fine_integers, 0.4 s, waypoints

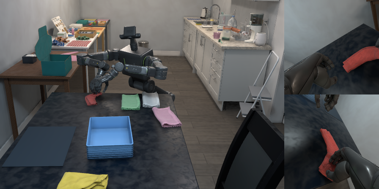R 497 -25 786, 2 0 -100, 99 15 2, 26, tips 15 27 124, 21 68 125, 4 68 125, -12 66 121, -28 68 109. L 621 162 883, 15 -8 -98, -85 50 -17, 28, tips 15 -25 124, 21 -69 125, 4 -69 125, -12 -69 122, -28 -71 109. Base. Camera 1905 1647 1632, -71 -60 -37, -65 76 2
49725,-2474,78640,20376,23688,142,2614,1529,2686,12399,2101,6786,12520,373,6815,12513,-1244,6649,12146,-2784,6849,10938,62063,16231,88265,-15100,26402,-2288,2828,1453,-2541,12417,2130,-6866,12522,409,-6873,12547,-1247,-6916,12156,-2787,-7130,10885,0,0,0

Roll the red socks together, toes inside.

48953,-2655,78812,21478,24776,-2833,2489,1536,2721,12418,2099,6794,12520,373,6724,12513,-1244,6707,12146,-2785,6910,10939,62047,16240,88255,-15099,26403,-2289,2852,1468,-2563,12420,2127,-6872,12521,412,-6879,12544,-1244,-6922,12153,-2785,-7147,10886,9,-8,0
